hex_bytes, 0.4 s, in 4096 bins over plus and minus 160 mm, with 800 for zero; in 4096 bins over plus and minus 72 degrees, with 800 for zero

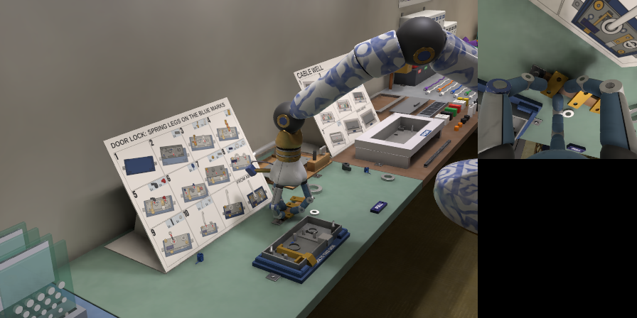R 108 595 1153, -1 100 1, 58 0 82, 24, tips 0 -25 133, 17 10 132, -12 8 134. Base. Camera 1426, -1 36 93, 100 2 0

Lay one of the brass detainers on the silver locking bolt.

800800800800800800F4F8008277E87CA7D67DE8357D37DB800800800
